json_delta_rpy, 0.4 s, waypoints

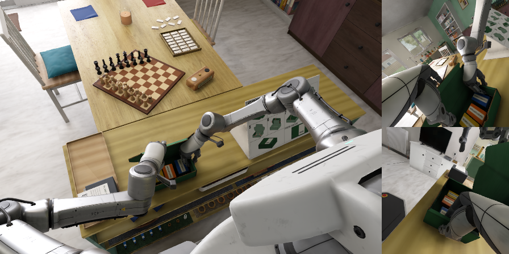R 502 -88 782, -18 1 -98, 5 100 0, 0, tips 16 38 134, 18 57 134, 7 49 68, -12 47 60. L 488 49 957, 23 -14 -96, -81 52 -27, 55, tips 11 -5 134, 14 -104 134, 7 -47 80, -11 -44 71. Base. Camera 73 176 1779, 50 -29 -82, -43 -90 6

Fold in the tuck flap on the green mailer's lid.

{"right": {"position": {"x": -0.2, "y": -1.8, "z": -9.7}, "rotation": {"roll": 0.3, "pitch": 0.7, "yaw": -0.1}, "thumb": {"thumb_x": 2.7, "thumb_y": 26.5, "thumb_z": -10.3}, "index": {"index_x": 3.9, "index_y": -21.3, "index_z": -10.1}, "middle": {"middle_x": 0.0, "middle_y": -1.2, "middle_z": 1.2}, "ring": {"ring_x": 0.0, "ring_y": 0.1, "ring_z": 0.0}}, "left": {"position": {"x": -0.2, "y": -0.8, "z": -40.6}, "rotation": {"roll": -2.3, "pitch": -2.6, "yaw": -0.2}, "grip": 0.46, "thumb": {"thumb_x": -0.1, "thumb_y": -0.3, "thumb_z": 0.0}, "index": {"index_x": 4.0, "index_y": 14.5, "index_z": 2.4}, "middle": {"middle_x": 0.0, "middle_y": -0.1, "middle_z": -0.8}, "ring": {"ring_x": 0.0, "ring_y": 0.0, "ring_z": -0.5}}, "base": {"forward": -0.1, "left": -0.1, "turn_left": 0.0}}
